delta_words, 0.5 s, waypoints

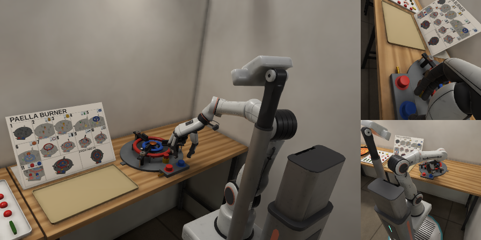R 92 677 1183, 1 100 2, -100 1 -4, 42, tips 21 35 177, 34 98 178, 9 98 178, -14 57 94, -30 55 85. Base. Camera 760, 5 39 92, 99 -12 0

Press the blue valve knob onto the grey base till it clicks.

R up 84 tipaway 0 close 1t500500500i500500500m499500500r500500499l500500500 B500500500
